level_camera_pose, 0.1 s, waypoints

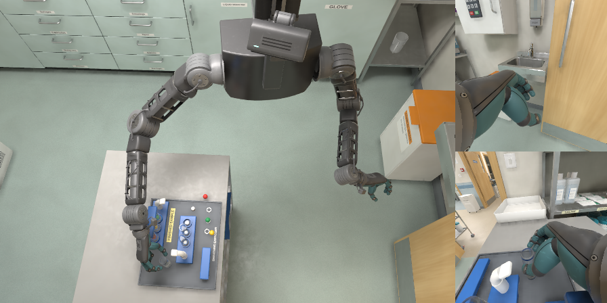R -311 1461 210, 56 79 -23, -38 0 -93, 39, tips 15 21 124, 24 76 125, 7 75 125, -10 40 66. L 594 1476 472, 40 81 -43, -85 16 -50, 41, tips 15 -19 124, 24 -75 125, 6 -75 125, -10 -40 66. Camera 1570, -3 91 42, 100 3 0
R422865302556579477462500407039t500500500i500500500m500500500r500500500 L648869368540581457415516450041t500500500i500500500m500500500r500500500

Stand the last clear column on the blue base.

R423867302556580477461500408027t500505500i500493500m500493500r500500501 L648869368541581457415516449042i500499500
